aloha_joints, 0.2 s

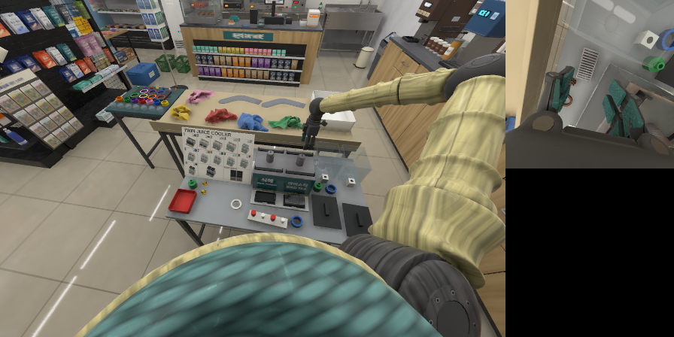R joints 124 61 25 92 -72 -56 129, 705 -588 183, -1 0 -100, -93 38 1, 62. Torso joints 727. Base. Head -21 50. Camera 122 -29 851, 60 -22 -77, -35 -94 0
[2.160, 1.062, 0.431, 1.607, -1.259, -0.980, 2.245, 0.55, 0.727, 0.000, 0.000, 0.000, -0.362, 0.879]

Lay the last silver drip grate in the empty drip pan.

[2.043, 1.038, 0.455, 1.556, -1.256, -0.897, 2.241, 0.55, 0.727, 0.000, 0.000, 0.000, -0.360, 0.880]
